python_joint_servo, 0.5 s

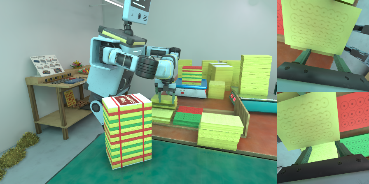R joints 102 34 -98 118 -104 84 -3, 390 -119 91, 0 -4 -100, 100 -2 0, 76. L joints 107 15 -105 116 -101 79 12, 338 19 91, -1 3 -100, -100 2 1, 75. Torso joints 447. Base. Camera 561 -1205 464, -31 91 -27, 95 31 -2
right.servo_j([1.783, 0.588, -1.718, 2.060, -1.813, 1.463, -0.050])
right.gripper.move(0.076)
left.servo_j([1.871, 0.265, -1.827, 2.030, -1.755, 1.384, 0.201])
left.gripper.move(0.075)
torso.move(0.447)
base.move(0.000, 0.000, 0.000)

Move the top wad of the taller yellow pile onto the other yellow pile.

right.servo_j([1.838, 0.753, -1.689, 2.151, -1.755, 1.474, -0.132])
left.servo_j([1.901, 0.098, -1.756, 1.905, -1.673, 1.421, 0.219])
